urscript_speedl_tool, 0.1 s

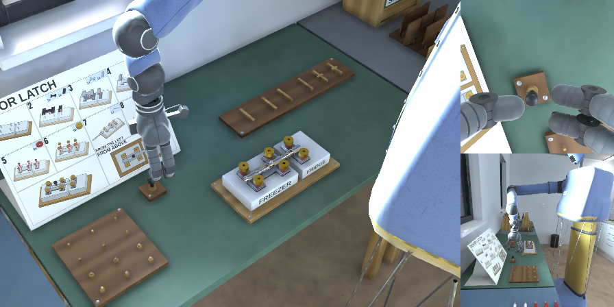R -164 1021 978, 1 100 -1, 36 -1 -93, 24, tips 0 -24 159, 15 22 160, -15 23 161. Base. Camera 1111, 1 71 71, 100 -1 0

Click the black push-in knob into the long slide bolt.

speedl(in_tool([-0.027, -0.012, 0.069, -0.07, -0.01, 0.19]), a=5)
rq_move(215)
set_thumb([0.000, 0.000, 0.000])
set_index([0.000, 0.000, 0.000])
set_middle([0.000, 0.000, 0.000])
set_base([0.000, 0.000, 0.00])
